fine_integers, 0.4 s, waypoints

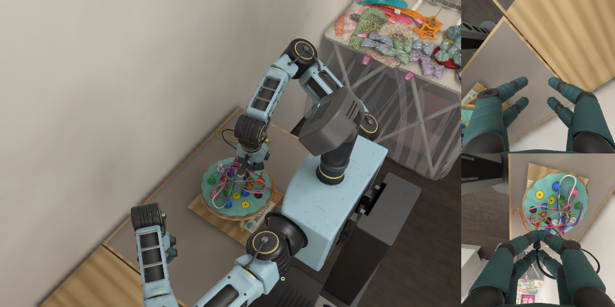R 295 -37 326, 6 -25 -97, 98 21 1, 0, tips 19 -3 132, 19 6 133, -19 4 133, -19 -7 132. L 363 338 230, 0 0 -100, 68 73 0, 30, tips 18 23 131, 19 -23 131, -19 -23 131, -19 23 131. Base. Camera -99 628 1360, 36 -50 -79, -81 -59 0
29499,-3675,32633,18396,22768,-2327,0,1856,-346,13164,1857,592,13321,-1857,421,13285,-1857,-657,13242,36252,33777,22999,-11496,-29226,1,2960,1832,2285,13099,1857,-2295,13094,-1857,-2327,13075,-1857,2318,13139,0,0,0

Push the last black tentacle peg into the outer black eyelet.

26717,-2739,26888,13820,24810,-2332,0,1856,1877,11815,1857,-2982,10828,-1857,-3001,10816,-1857,2692,10971,36268,33666,23029,-11496,-29226,1,2964,1831,2290,13096,1857,-2305,13088,-1857,-2338,13070,-1857,2328,13133,24,-17,-4
